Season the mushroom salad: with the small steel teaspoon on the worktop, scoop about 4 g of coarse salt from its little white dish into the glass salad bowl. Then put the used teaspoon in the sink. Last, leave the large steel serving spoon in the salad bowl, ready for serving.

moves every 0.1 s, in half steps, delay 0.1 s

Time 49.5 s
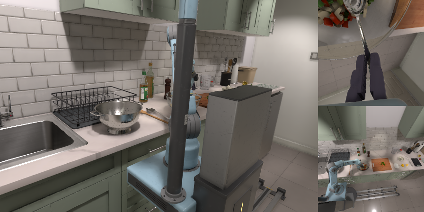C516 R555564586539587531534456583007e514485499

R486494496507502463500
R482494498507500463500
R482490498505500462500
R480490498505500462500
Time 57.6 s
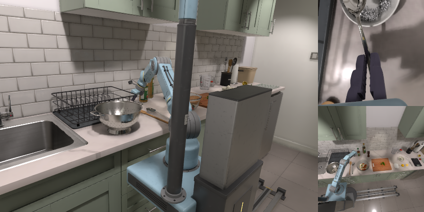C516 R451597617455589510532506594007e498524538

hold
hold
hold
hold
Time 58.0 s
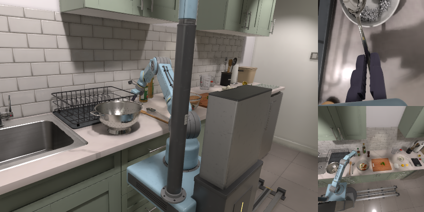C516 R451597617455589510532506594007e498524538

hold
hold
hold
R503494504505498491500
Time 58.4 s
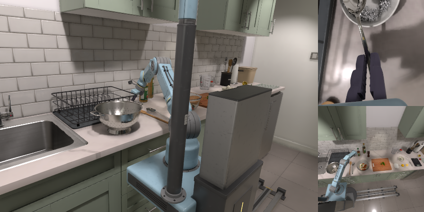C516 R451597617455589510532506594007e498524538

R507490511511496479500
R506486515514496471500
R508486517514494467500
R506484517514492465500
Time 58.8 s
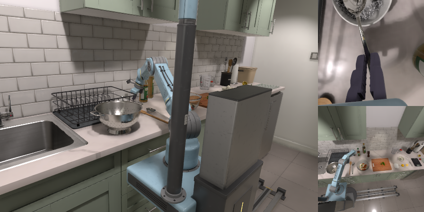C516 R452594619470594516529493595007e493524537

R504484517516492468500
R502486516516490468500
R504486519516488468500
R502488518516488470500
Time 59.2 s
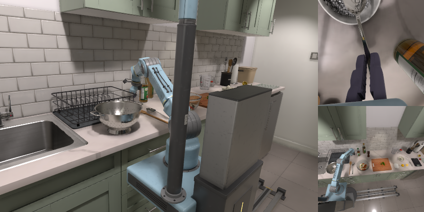C516 R453591623492596526518476595007e485526534

R500486518516488470500
R498490516514488471500
R497496512513490473500
R497500508513494477500
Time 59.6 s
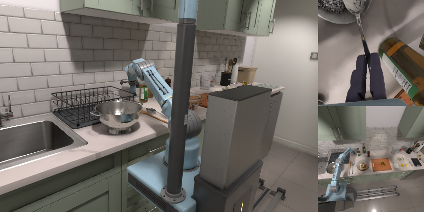C516 R453589627510593537502463593007e477530533

R497504506510498483500
R501508506508500487500
R503504506505502491500
R505500509504504497500
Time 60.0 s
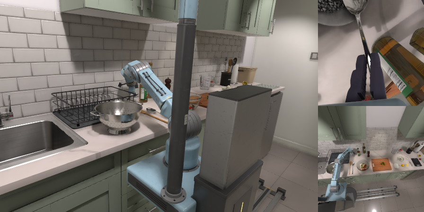C516 R453590628521588543496457590007e472532531

R509502511504504499500
R513502512502504498500
R511500511502504498500
R511500511502504500500
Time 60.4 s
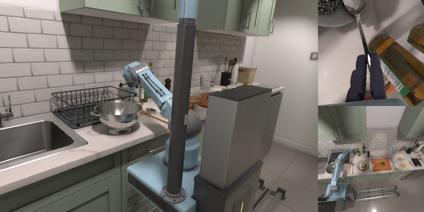C516 R455590631524586545497454589007e472535532

R509500509502504500500
R505498509504502499500
R501496506505496495500
R498492504505488489500
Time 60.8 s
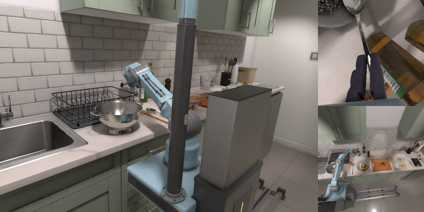C516 R457589633525585547499452588007e472536533

R495486505510480485500
R491480505512476481500
R491478505515474480500
R489482505514474482500
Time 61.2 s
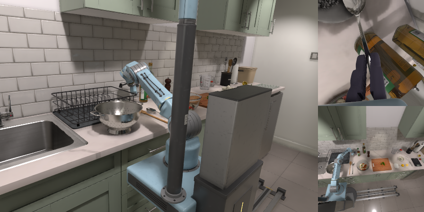C516 R455586634527578557479447582007e470533530

R491486505512476483500
R496494503510484487500
R498504504505490493500
R498510504502490500500
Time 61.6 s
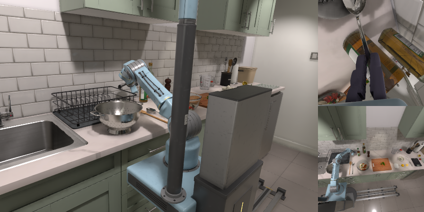C516 R454584635526570567461444573007e467530525

R500512504500488504500
R493510505499480506500
R489508507501472506500
R489504505499472508500
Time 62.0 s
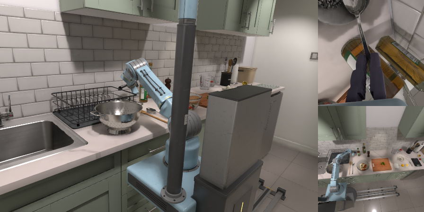C516 R453586636515570570454443568007e469528526

R490504503497472508500
R492504499493478507500
R497506492491486507500
R504508486485498508500
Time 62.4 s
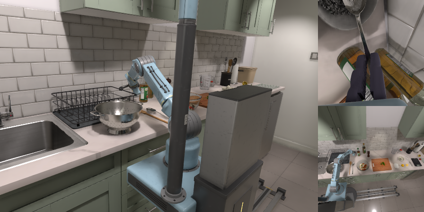C516 R451588636499573569446442560007e477523528

R508512481480510512500
R510512483476518513500
R510512483474522511500
R508514485472524511500
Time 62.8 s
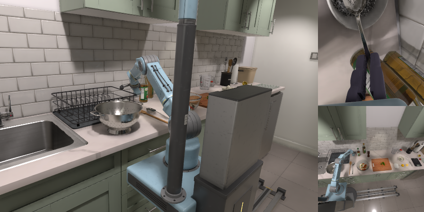C516 R453590632497582557456448573007e482522530

R506512485472524511500
R506510487474524511500
R504510486474524511500
R504510486472524511500
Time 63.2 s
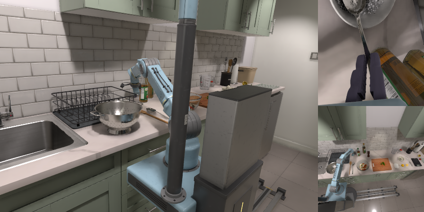C516 R454592629499592540475461589007e483526534

R503508488472522511500
R501508488474520513500
R500510486476520515500
R504510486480522518500
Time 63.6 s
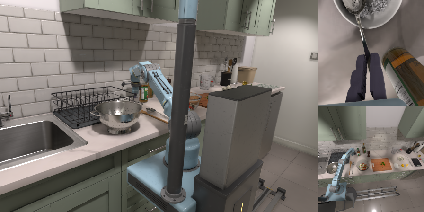C516 R454594626496598521493479597007e485534539

R504510486481522520500
R504508486483520522500
R504508486485518524500
R504506486489518527500e540474503
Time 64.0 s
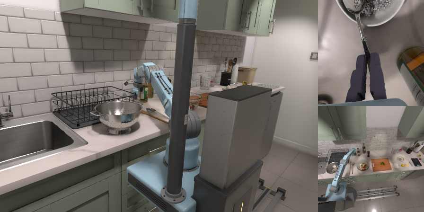C516 R455596623483598509511493599007e489536541

R504504486493520527500
R502502486497520528500
R499502488499518528500
R499502490499514524500
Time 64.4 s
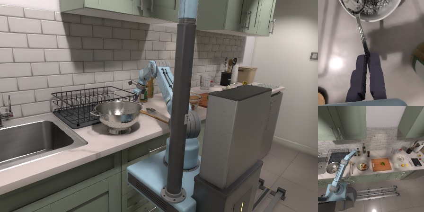C516 R455597620464593508526502596007e497529541

R501502494498510518500
R500500498499506508500
R500500500500502502500
hold
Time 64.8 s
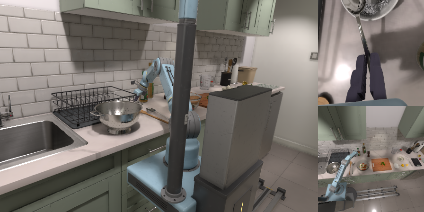C516 R455597619455589510533506594007e502525540

hold
hold
R515486494
R531470490502502500500
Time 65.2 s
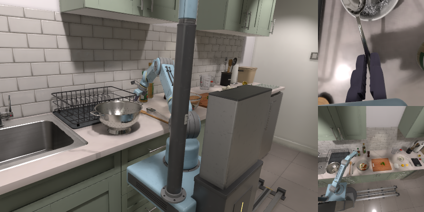C516 R456597619455589510533506594007e502525540

R548456486502504500500
R555450483500504498500
R559446481500504498500
R561444479502504498500
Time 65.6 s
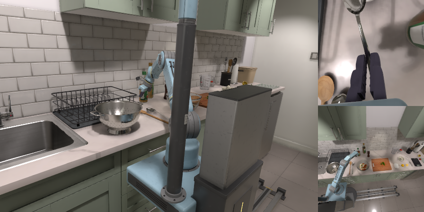C516 R466587616456589512535504594007e508516535

R565446480502504498500
R567450478502504498500
R576462475502506498500
R584474472502506500500
